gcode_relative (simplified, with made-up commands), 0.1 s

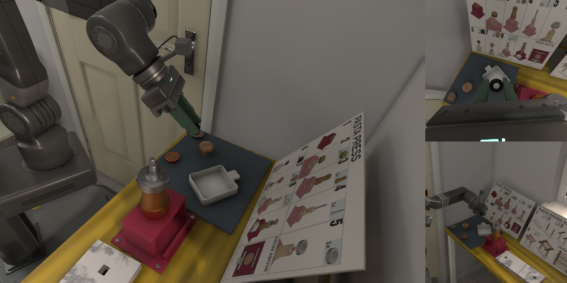R 338 -460 215, 47 -43 -77, -67 -74 0, 29. Base. Camera 88 -800 515, 53 57 -63, 79 -61 11

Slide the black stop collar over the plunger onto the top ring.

G91 G1 X-18.2 Y-9.1 Z10.7 A0.1 B-0.1 C-3.4 S0.0
